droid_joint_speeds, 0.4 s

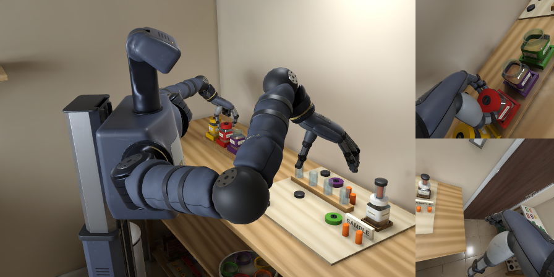R joints 110 45 -76 116 -100 97 -111, 486 -149 389, 0 0 -100, 100 0 0, 96, tips 15 -12 123, 21 106 124, 4 106 125, -13 107 122, -28 104 102. L joints 118 112 -111 46 111 -67 -62, 202 826 117, 0 0 -100, -99 -16 0, 47, tips 19 -15 125, 24 -78 125, 6 -77 125, -10 -43 56, -22 -42 51. Torso joints 669. Base. Camera 323 -1099 857, -10 92 -39, 99 8 -5

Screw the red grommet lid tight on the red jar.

[0.00, 0.00, 0.00, 0.00, 0.00, 0.00, 0.00, 0.00, 0.000, 0.000, 0.000, 0.000, 0.000, 0.000, 0.000, 0.000, 0.000, 0.000, 0.000, 0.000, 0.000, 0.000, 0.000, 0.02, -0.03, -0.01, -0.06, 0.02, -0.05, -0.08, 0.67, -0.005, 0.000, 0.000, 0.000, 0.000, 0.000, 0.000, 0.000, 0.000, 0.000, 0.000, 0.000, 0.000, 0.000, 0.000, 0.000, 0.000, 0.000, 0.000]
